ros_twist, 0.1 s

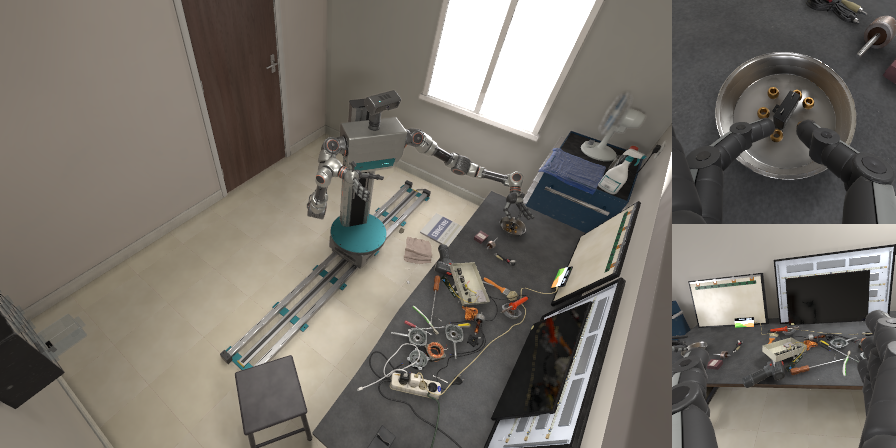R 569 -189 447, 72 69 -7, 69 -72 -5, 126, tips 0 -75 145, 23 74 147, 0 74 147, -23 74 147. L 605 725 68, 74 -29 -61, -37 -93 1, 18, tips 0 20 144, 23 -98 133, 0 -16 145, -23 -98 133. Base. Camera 1777 -742 1539, -66 21 -72, 26 96 4

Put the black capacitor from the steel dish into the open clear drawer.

right_twist: {linear: {x: 0.000, y: 0.000, z: 0.000}, angular: {x: 0.00, y: 0.00, z: 0.00}}
right_gripper: {position: 0.126}
right_thumb: {thumb_x: 0.000, thumb_y: 0.000, thumb_z: 0.000}
right_index: {index_x: 0.000, index_y: 0.000, index_z: 0.000}
right_middle: {middle_x: 0.000, middle_y: 0.000, middle_z: 0.000}
right_ring: {ring_x: 0.000, ring_y: 0.000, ring_z: 0.000}
left_twist: {linear: {x: 0.014, y: -0.007, z: -0.003}, angular: {x: 0.00, y: 0.00, z: 0.00}}
left_gripper: {position: 0.028}
left_thumb: {thumb_x: 0.000, thumb_y: 0.013, thumb_z: 0.001}
left_index: {index_x: 0.000, index_y: 0.000, index_z: 0.000}
left_middle: {middle_x: 0.000, middle_y: -0.019, middle_z: -0.001}
left_ring: {ring_x: 0.000, ring_y: 0.000, ring_z: 0.000}
cmd_vel: {linear: {x: 0.000, y: 0.000}, angular: {z: 0.00}}
